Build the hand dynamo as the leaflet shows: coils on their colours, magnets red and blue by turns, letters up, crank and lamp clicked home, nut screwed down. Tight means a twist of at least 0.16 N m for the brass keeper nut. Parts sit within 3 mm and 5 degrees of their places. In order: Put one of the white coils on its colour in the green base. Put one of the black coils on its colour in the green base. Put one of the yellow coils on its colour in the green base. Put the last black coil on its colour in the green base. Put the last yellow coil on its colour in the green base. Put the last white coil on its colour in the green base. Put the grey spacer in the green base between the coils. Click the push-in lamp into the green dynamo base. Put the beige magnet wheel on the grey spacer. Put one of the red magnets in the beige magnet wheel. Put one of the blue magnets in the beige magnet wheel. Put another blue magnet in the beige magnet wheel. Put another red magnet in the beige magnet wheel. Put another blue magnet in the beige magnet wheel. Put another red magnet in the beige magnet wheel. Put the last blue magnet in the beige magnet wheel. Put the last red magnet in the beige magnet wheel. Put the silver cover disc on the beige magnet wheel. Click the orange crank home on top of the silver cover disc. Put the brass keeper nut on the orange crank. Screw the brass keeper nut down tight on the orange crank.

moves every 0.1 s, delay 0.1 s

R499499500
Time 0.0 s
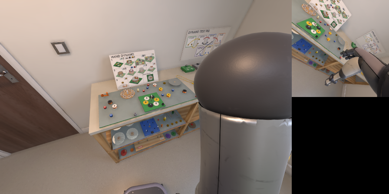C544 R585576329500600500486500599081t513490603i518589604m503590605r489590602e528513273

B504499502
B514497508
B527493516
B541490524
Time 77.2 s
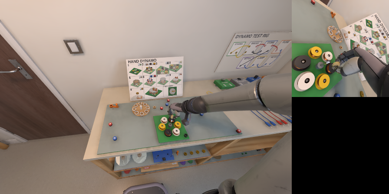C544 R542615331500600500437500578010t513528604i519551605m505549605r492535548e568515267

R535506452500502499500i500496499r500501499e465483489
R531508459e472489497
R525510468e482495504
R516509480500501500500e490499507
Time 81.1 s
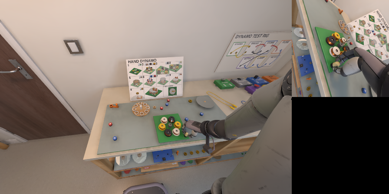C544 R557623311500600500439500579013t513525604i520552605m505550605r492536547e555512270

Ri500504500m500505500r500499502
Rr500499504
Rr500498505
Rr500499505
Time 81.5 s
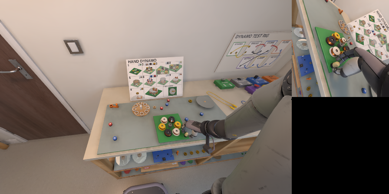C544 R557623311500600500439500579020t512523604i520556605m505555605r492535550e555512270

Rt500499500m501501500r500499504
Rr500500503
hold
Rr500500501
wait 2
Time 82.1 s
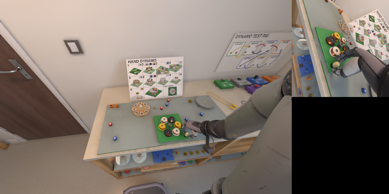C544 R557623311500600500439500579022t512522604i520556605m506557605r492534555e555512270

R499491500i500501500e486497498
R497481503e469494498
R490469514e443495500
R479463527e433498501
R467467540e437503503
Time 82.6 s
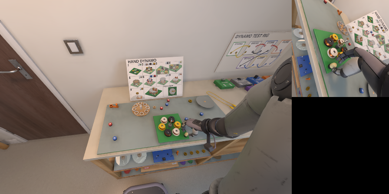C544 R556618312500600500439500579022t512522604i520557605m506557605r492534555e547511270

R458475548e449507504
R452485551e460510507
R447492552e473509508
R444497550e485508510
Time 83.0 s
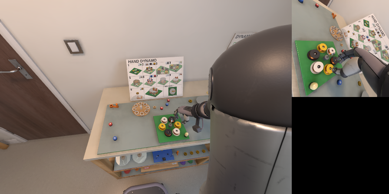C544 R545609326500600500439500579022t512522604i520557605m506557605r492534555e529512271

R441501549501501500500e495507512
R440504546e499509515
R438506544e501511518
R437509541e499514522
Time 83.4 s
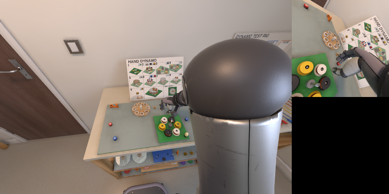C544 R528609341500600499439501579022t512522604i520557605m506557605r492534555e525515274

R436511538e498517524
R436514535e493521525
R438516530e491523525
R449517523e493521522
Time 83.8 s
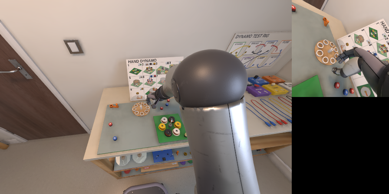C544 R508613353500600499439501580022t512522604i520557605m506557605r492534555e523520281

R463516515e498517518
R479511508e502510512
Re503505507
hold
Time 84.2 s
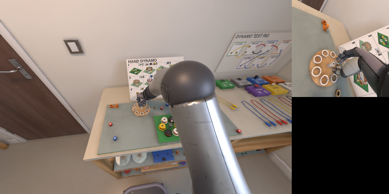C544 R494618359500600500439501580022t512522604i520557605m506557605r492534555e521526287

hold
hold
hold
hold
R500499499
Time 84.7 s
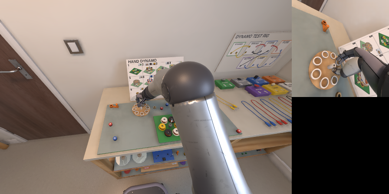C544 R493619360500600500439500580022t512522604i520557605m506557605r492534555e521526288

R501499499
R501499499500501500500
hold
R500499499
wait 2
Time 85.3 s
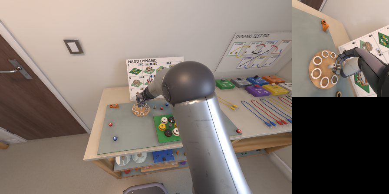C544 R494619360500600500440500580022t512522604i520557605m506557605r492534555e521526288

R499506499
R499512499t500502500i500497500m500498500
R499514499t501503500i500498500
R500511500t500502500i500498500
R499507499t500503500i500498500m500498500
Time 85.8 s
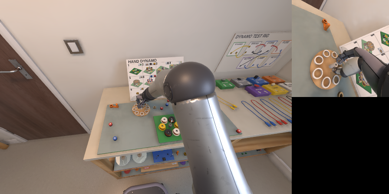C544 R494621360500600500440500580019t513524604i520555605m506555605r492534555e523527289

Rt500500501i500499500m499500500
hold
Rt500502500i500496500m500496500
Rt500506500i500495500m500495500
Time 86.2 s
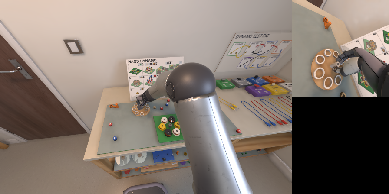C544 R493623360500600500440500580017t513525605i520554605m505555605r492534555e524528291

Ri500495500m500495500
Rt500505500i500495500m500495500
Rt500502500i500499500m500499500
Rt500506498i499497499m500498499
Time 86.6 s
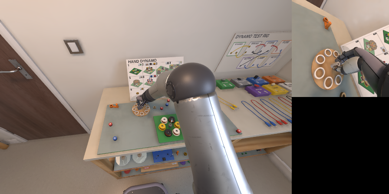C544 R493623360500600500440500580009t513528605i521549606m505550606r492534555e524528291

R500498499t501509497i499497498m500497498r500500497
R500490499
R502480498t501509498i499495499m500495498
R509465492r500500498
R519454484r500500498
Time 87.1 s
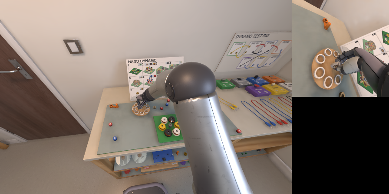C544 R494621359500600500440500580007t513530605i520549605m505550606r492534552e523527289

R533453473
R544457464r500500498e521465458
R552467458500501500500
R556474455
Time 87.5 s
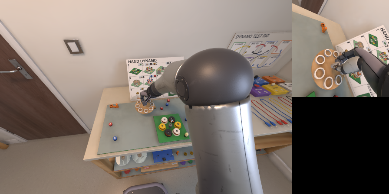C544 R502608353500600501440500580007t513529605i520549606m505550606r492534550e526517279

R558481453t501509497r500501499
R559487452499501500500e535480459
R558495451498501500500e505486464
R555500454e476493474
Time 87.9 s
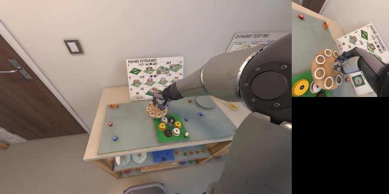C544 R520600339500600501441499581007t513530605i520549606m505550606r492535549e539509266

R544504463e467499486
R531506475501501499500e479501495
R518506486e492501500
R509505493
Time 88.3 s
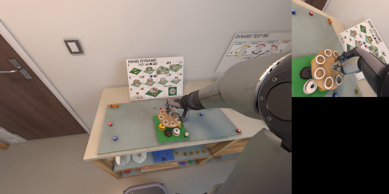C544 R535601327499600500442500581007t513530605i520549606m505550606r492535549e533507259

hold
hold
hold
hold
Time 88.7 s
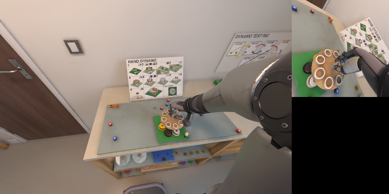C544 R538602325500600500442500582007t513530605i520549606m505550606r492535549e533507259

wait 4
R498500500500501500500
R498501499500504500500
R498503499500506500500
R499504499
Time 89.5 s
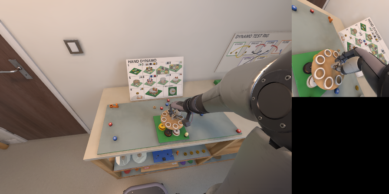C544 R537603325500600500443500582007t513530605i520549606m505550606r492535549e532507259

R499506500
R499507500
R500507500
R500507500
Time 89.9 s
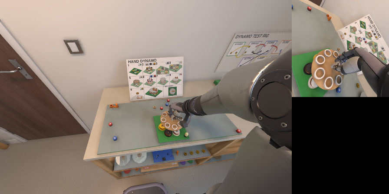C544 R537604325500600500447500585007t513530605i520549606m505550606r492535549e533507260

R500507499
R500507499
R499508499
R499508500
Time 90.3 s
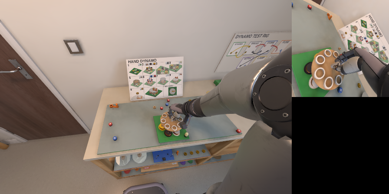C544 R538607325500600500447500585007t513530605i520549606m505550606r492535549e535507261

R499508500
R499509500
R500507500
R499507499
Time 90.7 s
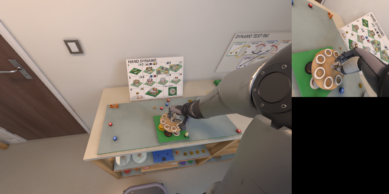C544 R538609325500600500447500585007t513530605i520549606m505550605r492535549e537508263

R499507499
R499507500
R499507500
R499507500
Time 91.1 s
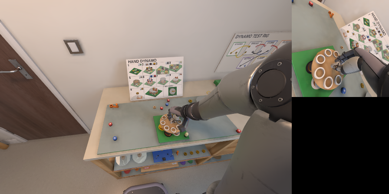C544 R538612325500600500447500585007t513530605i520549606m505550605r492535549e538509265

R499507500
R499507500
R499507500
R499506499t500504499i499498499m500498499
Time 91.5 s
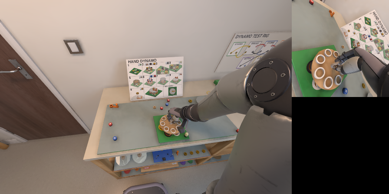C544 R538614325500600500447500585007t513530605i520549606m505550605r492535549e539509268

Rt500501500i500501500m500500501
Rt500499500i500502500m500502500
R500500500t500497500i500503500m500503500
Rt500496500i500503500m500504499
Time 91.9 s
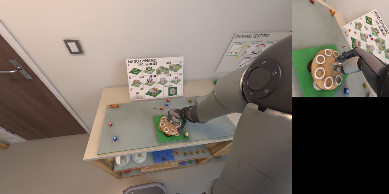C544 R538616325500600500447500585010t513528605i520550606m505551606r492535549e540510269

Rt500494500i500506500m500506500r500500502
Rt500496500m500503500r500499504
Ri500503500m500501500r500499505
Rt500500499i500500499r500499504
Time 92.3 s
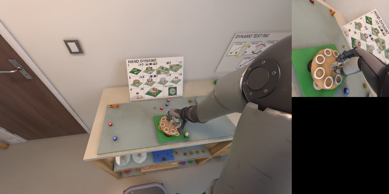C544 R538616325500600500447500585020t513523605i520556606m505556606r492534551e540510269

Rr500500503
hold
hold
hold
R499492500t500496500i500504500m500504499
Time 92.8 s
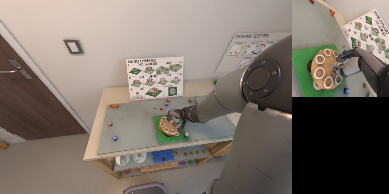C544 R538616325500600500447500585020t513523604i520555605m505556606r492534555e540510269

R500484503
R504476515500499500500m500503500
R507474530e490502503
R507483547500498500500e491510522
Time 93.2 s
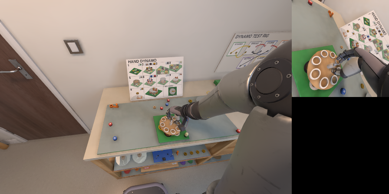C544 R538611328500600500446500584027t513519604i520559605m505559605r492534555e539509267

R502497559500497500500e492519538
R493512563500497500500
R484522561500497500500
R476530554500497500500
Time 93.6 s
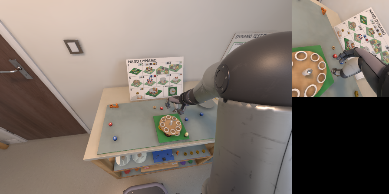C544 R539611345500600500444500583028t513519604i520559605m505559605r492534555e537514276

R472533545
R475532531501498500500
R481527519e497522522
R489517509
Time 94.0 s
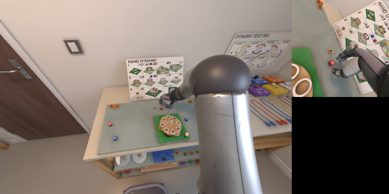C544 R531620359500600499442501581028t513519604i520559605m505559605r492534555e535524289

hold
hold
hold
hold
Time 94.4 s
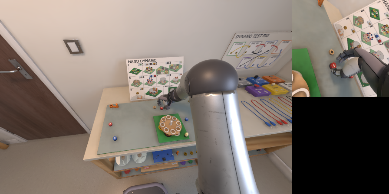C544 R529624360500600500441500581028t513519604i520559605m505559605r492534555e534527292

R499505499
R499509499t500502500i500498500m500498500
R499511499t500504499i500499500m500498499
R499510499t500502500i500498500m500498500
Rt500503500i500499500
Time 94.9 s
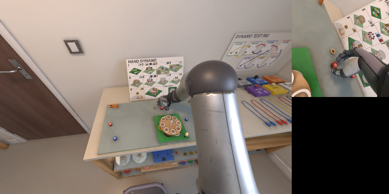C544 R529626360500600500442500581025t513521604i520558605m505558605r492534555e535528293

Rt500505499i499498499m500497499r500500498
R500500500t500501500i499500500m500499500r499500500
Rt500502500i500497500m500496500r500500501
Rt500501501
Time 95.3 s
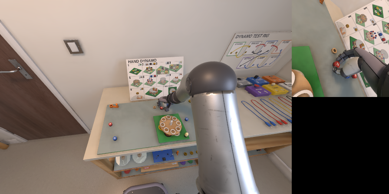C544 R529628360500600500442500581019t513525604i519557604m505556604r492534554e536529294

Rt500502501m500496501
Rt500503500i500497500m500500501
Rt500499500i500497501m500501500
Ri500497500
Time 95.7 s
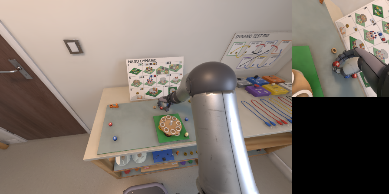C544 R529628361500600500442500581016t513525605i520554605m505554606r492534556e536529294

Rt500504499i500500499m500496499r500500499
Rt501509498i499500499m500495498r500500498
R499498499t501507499i500501500m500496499r500500497
R499491498t500505499i500499500
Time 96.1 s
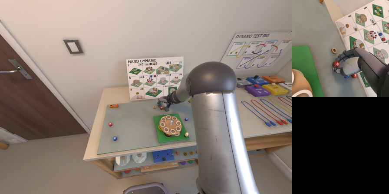C544 R529628360500600500442500581015t513526604i520554605m505553605r492534554e536529294

R498482495500499500500r500500498
R495470483500495500500r500500498
R492462469500489500500
R492460454500484500500r500501498e495467462
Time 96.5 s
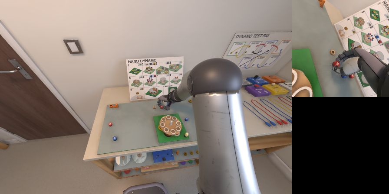C544 R529622358500600500440500580015t513526604i520554605m505553606r492534552e535526291

R494463444500480500500t500505499m500496499e498467458
R500469437500477500500t500506498i499497499m500495498
R506475433499474500500t500507498r500501499
R514483431499473500500r500501498e516478462
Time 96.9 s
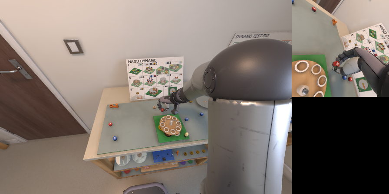C544 R528611342500600501424500565014t513526604i520554605m506553606r492535550e535516279

R520492432499473500500e520483468
R525506438499475500500e525491480
R526518447499478500500e529498493
R521525463499484500500e527504506
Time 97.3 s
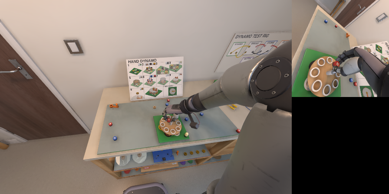C544 R534609321500600501409500542014t513526604i520553605m506553605r492536548e541510268

R514526478e522507512
R506519490
hold
hold
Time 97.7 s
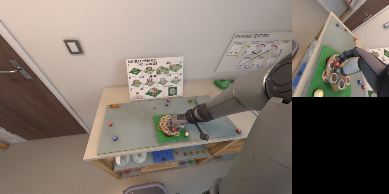C544 R539616314500600500405500532014t513526604i520553605m506553605r492536548e549511270

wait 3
R499500500
R499501500
R499503500
R500505499
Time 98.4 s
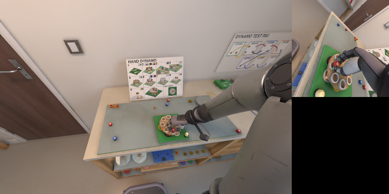C544 R539617314500600500405500532014t513526604i520553605m506553605r492536548e549512271

R500507499
R500506499
R500503499t499506498
R500501500t500503499i500499500m500498499
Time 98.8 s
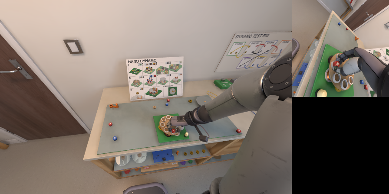C544 R539619314500600500405500532014t513526604i520553605m506553605r492536548e551512272

Rt501500500i500501500m500501500
R500500500t500499500i500502500m500502500
Rt500497500i500503500m500503500
Rt500496500i500504500m500504500
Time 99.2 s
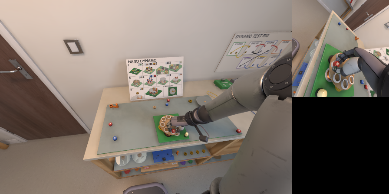C544 R539619314500600500405500532017t513525604i520555605m506554605r492536548e551513273

Rt500497500i500502500
Ri500499500
Ri500499500
Rt500499500m500501500r500499503
Ri500501500r500499504
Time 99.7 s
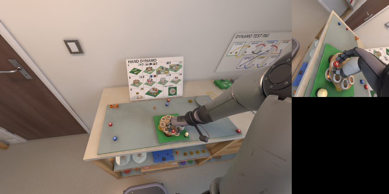C544 R539620314500600500405500532023t513522604i520556605m506558605r492536548e551513273

Rr500498505
Rr500499504
Ri500501500
Rr500500502
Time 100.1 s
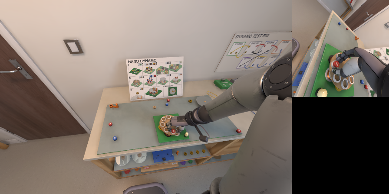C544 R539620314500600500405500532024t513521604i520558605m506558605r492534554e551513273

R500498499
R501493499500501500500
R507488500500504500500t500498500i500502500m500501500
R520487504500513500500
R535490510500523500500e505497491
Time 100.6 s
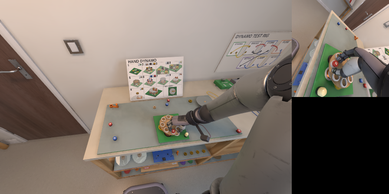C544 R541617314500600500406500534026t513520604i520559605m506559605r492534555e551512272

R545495518500533500500e510500497
R549500526500538500500e512503503
R546504534500541500500e513507509
R541508540500541499500e512510515
